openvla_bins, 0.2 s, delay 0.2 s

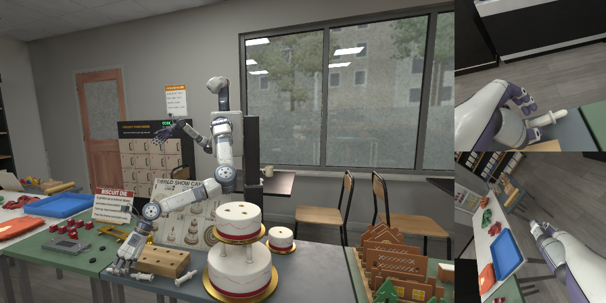R -544 -112 1773, -61 42 -67, -53 42 74, 30, tips 55 104 74, 27 143 97, 4 153 102, -17 145 98, -40 123 85. L -394 425 879, -37 87 34, 19 -29 94, 26, tips 15 -26 125, 23 -67 125, 6 -67 125, -10 -40 66, -21 -39 60. Base. Camera 588, -4 -99 -16

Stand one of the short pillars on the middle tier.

128 128 128 128 128 128 77 128 128 128 128 128 128 128 128 128 128 128 128 128 128 128 125 133 130 128 128 128 69 128 128 128 128 128 128 128 128 128 128 128 128 128 128 128 128 128 128
